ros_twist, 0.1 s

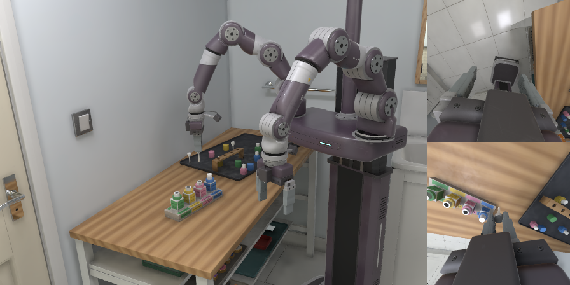R 362 -408 193, 0 -2 -100, -63 -78 1, 19. L 483 172 212, 0 0 -100, 0 -100 0, 94. Base. Camera 1182 909 742, -53 -78 -32, -82 58 -5

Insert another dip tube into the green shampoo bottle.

right_twist: {linear: {x: 0.219, y: 0.157, z: -0.003}, angular: {x: 0.02, y: -0.03, z: 0.59}}
right_gripper: {position: 0.015}
left_twist: {linear: {x: 0.001, y: 0.003, z: -0.001}, angular: {x: 0.00, y: 0.00, z: 0.00}}
left_gripper: {position: 0.094}
cmd_vel: {linear: {x: 0.000, y: 0.000}, angular: {z: 0.00}}
